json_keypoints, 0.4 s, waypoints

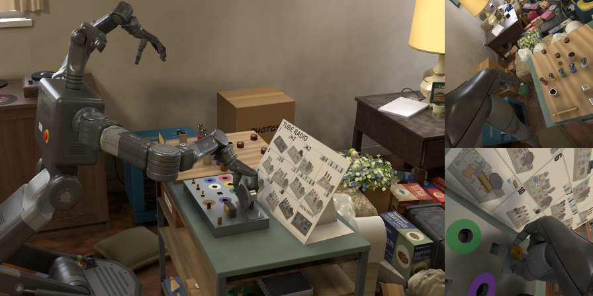R 512 -468 61, -14 -36 -92, 93 -37 0, 17, tips 10 25 124, 21 67 125, 7 45 69, -10 42 61, -21 40 56. L 434 192 404, 0 0 -100, -100 0 0, 96, tips 15 12 123, 21 -106 124, 4 -106 125, -13 -107 122, -28 -104 102. Base. Camera -413 -1998 1006, 44 81 -39, 88 -47 1
{"right": {"points": [529.1, -424.8, 171.5, 495.4, -461.4, 60.9, 529.3, -474.9, 61.0], "thumb": [9.8, 24.5, 124.1], "index": [20.7, 66.9, 125.4], "middle": [6.8, 45.2, 69.5], "ring": [-9.6, 41.9, 61.3], "little": [-21.3, 40.1, 55.6]}, "left": {"points": [433.8, 191.5, 524.0, 375.6, 191.6, 404.1, 491.6, 191.5, 403.9], "thumb": [15.1, 12.0, 123.1], "index": [21.1, -105.7, 124.2], "middle": [4.0, -106.2, 125.3], "ring": [-12.5, -106.9, 121.5], "little": [-28.1, -104.4, 102.2]}, "base": [0.0, 0.0, 0.000]}

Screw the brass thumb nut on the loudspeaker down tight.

{"right": {"points": [529.3, -424.5, 171.7, 503.3, -464.2, 61.0, 521.8, -471.6, 61.1], "thumb": [7.1, 41.8, 123.2], "index": [26.0, 49.5, 122.5], "middle": [6.8, 45.2, 68.6], "ring": [-9.6, 41.9, 61.4], "little": [-20.7, 40.2, 54.9]}, "left": {"points": [434.1, 191.9, 523.8, 375.8, 191.9, 403.9, 491.8, 191.8, 403.6]}}
